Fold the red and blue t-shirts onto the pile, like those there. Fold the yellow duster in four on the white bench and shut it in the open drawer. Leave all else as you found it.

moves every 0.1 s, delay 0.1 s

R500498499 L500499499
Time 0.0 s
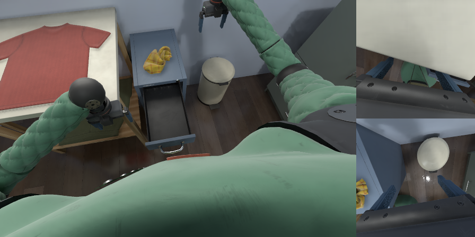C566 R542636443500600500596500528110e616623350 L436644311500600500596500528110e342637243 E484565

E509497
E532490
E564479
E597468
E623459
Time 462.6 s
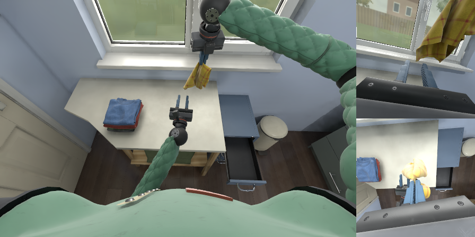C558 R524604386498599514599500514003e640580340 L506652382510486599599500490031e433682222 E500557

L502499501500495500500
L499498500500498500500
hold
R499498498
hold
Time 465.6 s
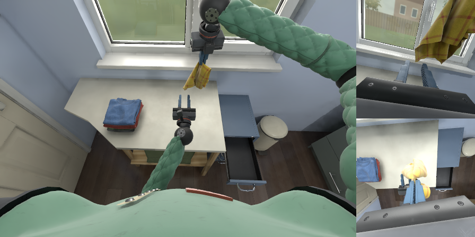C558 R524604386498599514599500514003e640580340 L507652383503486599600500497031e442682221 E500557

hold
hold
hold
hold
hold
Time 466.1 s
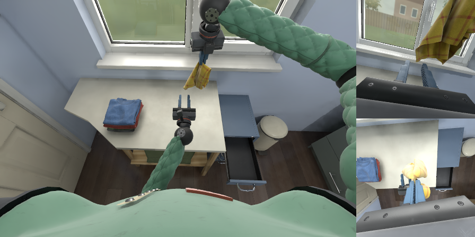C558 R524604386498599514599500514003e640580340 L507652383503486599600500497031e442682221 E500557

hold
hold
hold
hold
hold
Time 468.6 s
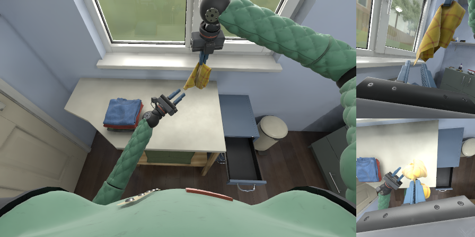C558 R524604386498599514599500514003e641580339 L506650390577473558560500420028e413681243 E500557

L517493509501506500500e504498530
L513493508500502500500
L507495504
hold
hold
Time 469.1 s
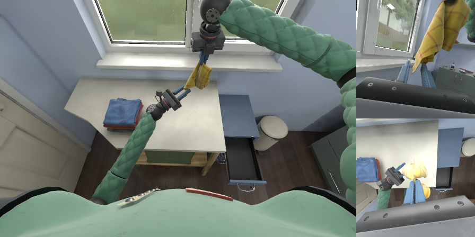C558 R524604385498599514599500514003e640580339 L512648394580472553556500417028e414680250 E500557

hold
hold
hold
hold
hold
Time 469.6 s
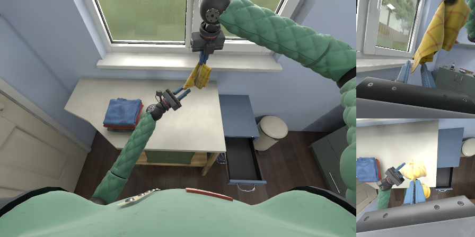C558 R524604385498599514599500514003e640580339 L512648394580472554556500417028e414680251 E500557

hold
hold
hold
hold
hold
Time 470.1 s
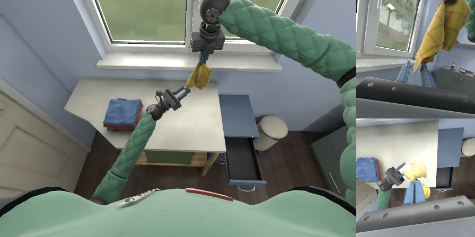C558 R524604385498599514599500514003e640580339 L512648394580472554556500417028e414680251 E500557

hold
hold
hold
hold
hold
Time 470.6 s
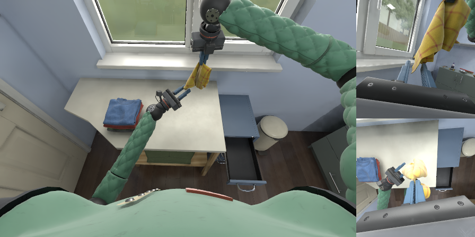C558 R524604385498599514599500514003e640580339 L512648394580472554556500417028e414680251 E500557

hold
hold
hold
hold
hold
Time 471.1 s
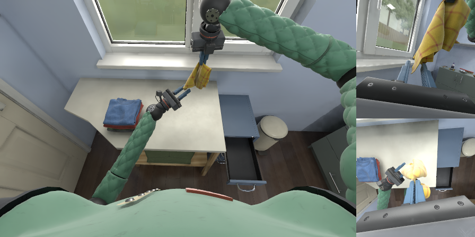C558 R524604385498599514599500514003e640580339 L512648394580472554556500417028e414680251 E500557

hold
hold
hold
hold
hold
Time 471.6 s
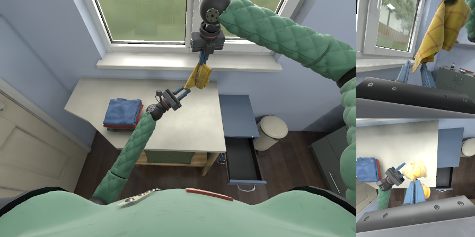C558 R524604385498599514599500514003e640580339 L512648394580472554556500417028e414680251 E500557

hold
hold
hold
hold
L500498500500500500480
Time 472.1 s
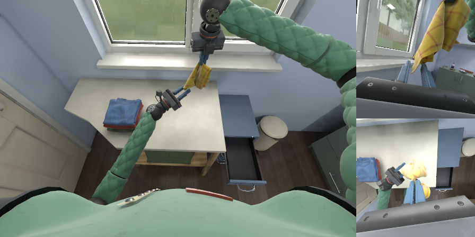C558 R524604385498599514599500514003e640580339 L512648394580472554556500417028e414680251 E500557

L501498502500500500472
hold
hold
L499498499
hold
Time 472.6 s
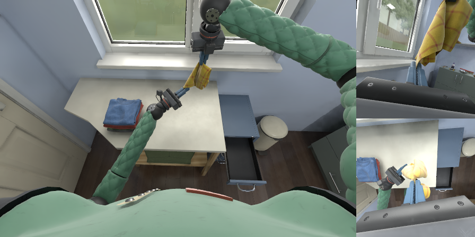C558 R524604385498599514599500514003e640580339 L512648394580473554556500417002e414680251 E500557

hold
hold
hold
hold
hold
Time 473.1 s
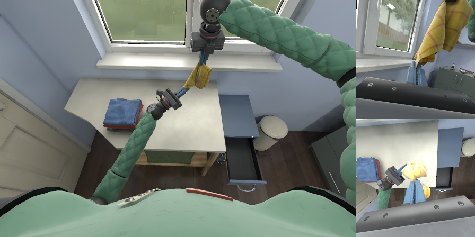C558 R524604385498599514599500514003e640580339 L512648395580473554556500417002e414680252 E500557

hold
hold
hold
L495496499498501503500
R500499498 L491493499496502508500
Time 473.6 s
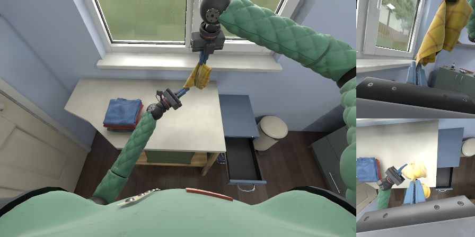C558 R524604385498599514599500514003e640580339 L512648395580475554555500417002e411679253 E500557

R500500498500499500500 L486489498494504512500e432475538
R500500498 L483487498493505514500e429467543
R502501498500499499500 L483485497492505515500e429459548
R502502498 L484484497492505515500e442458544
R502503497 L486485497492505515500
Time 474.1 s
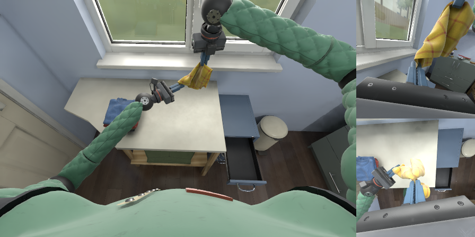C558 R526605385498599513599500515003e642580338 L505642394587500550550502413002e380665269 E500557

R503503497500499500500 L488484497491505516500
R503504497 L489483496491505516500
R502504497501499500500 L490483497492505515500
R501504498 L492483497492505515500
R501504498500499500500 L493483497493505516500
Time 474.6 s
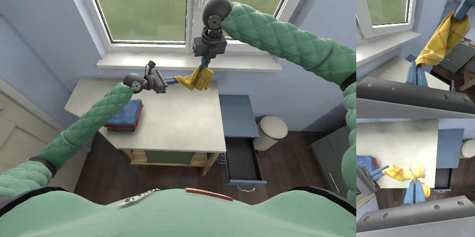C558 R527608384498599514599499517003e643581337 L498634393586533539541501409002e364650285 E500557

R501506498500498500500 L493483497494506516500
R501508498501498500500 L494481496495507516500
R501509497501498500500 L495479495496507517500
R502510496501497501500 L496480494496507517500
R502512497501497501500 L497480494495507516500
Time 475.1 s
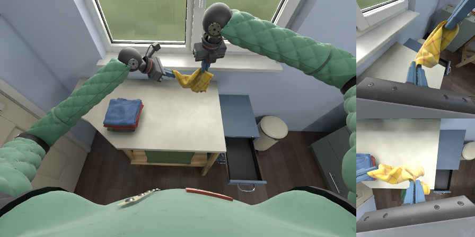C558 R527613383498599515598499521003e645583335 L495624391575561526530503405002e360634303 E500557

R501513497501498500500 L497479495495507516500
R500512497501498500500 L497479496496507516500
R500512498501497501500 L496480496496507516500
R501513498501497501500 L496479496496507517500
R502511498501497500509 L496480496496507516500
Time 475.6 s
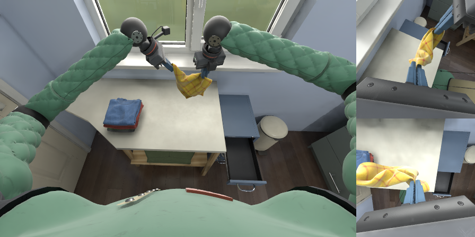C558 R528621383496599516597500526003e646587331 L493614389555583511517502401002e362618322 E500557

R502509498503497500500 L496480497496507516500
R502508498505496502520 L496481499497507516500
R503507498507494503500 L496482499499507515500
R504505498510493504500 L497484498500506513500
R506505498512493506500 L498488498500504509500e510481516
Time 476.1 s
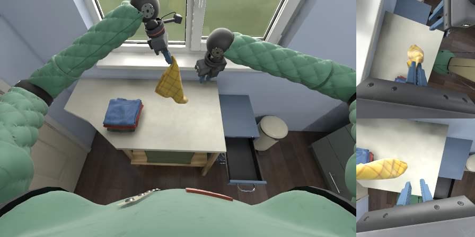C558 R529626382491597524594500534024e650589326 L491604388529596502504500400002e369603337 E500557

R507505496513493507500 L498490499500503506500e504481512
R509504496514494508500e525502470 L498492499500502504500e502481510
R510504495515493508500 L497492499500501504500e502481509
R510503494515493508500 L497493499500501504500e502482508
R509504494514493508500 L497493499500501504500e501482507
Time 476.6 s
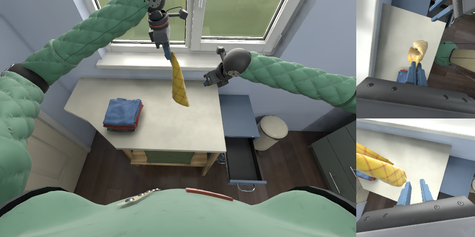C558 R534629381474585546589502546024e664590310 L490600389518598500499500400002e370591344 E500557

R508505494515493509500 L497494499500501504500e501482507
R507504493515493509500 L498495499500501504500e501482507
R506505493515493508500 L498496499500502504500e502483507
R504506494515493508500 L498495499500502503500e502484506
R501507494513493509500 L499496499500501502500e501485505
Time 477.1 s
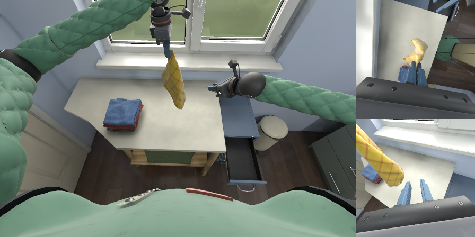C558 R538632378455564562581501558024e675590290 L489598389511599500497500400002e369580348 E500557

R498508494512493511500 L499497499e502488504
R496510494512493512500 L498497499500500501500e502493503
R496511494511493512500
R494511494511493511500 L499497499
R493511494510494510500e494528482
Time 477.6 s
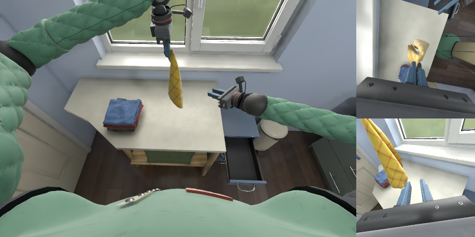C558 R537638376435538566572503569024e679596275 L489597389509600500497500400002e369575349 E500557

R492510494509494510500 L499497499
R492511495508494510500
R491512495508495509500 L499498498
R489513494509495510500 L499498498
R488515494510494511500
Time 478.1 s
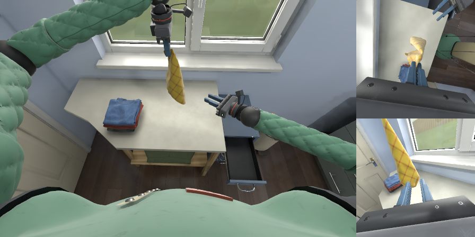C558 R533645373423515562563503577024e673615262 L489597389509600500497500400002e369574349 E500557

R487517494510494511500 L499498499
R487515495510494511500 L499498499
R488513495508495509500
R489510496506497507500
R493505497504498504500
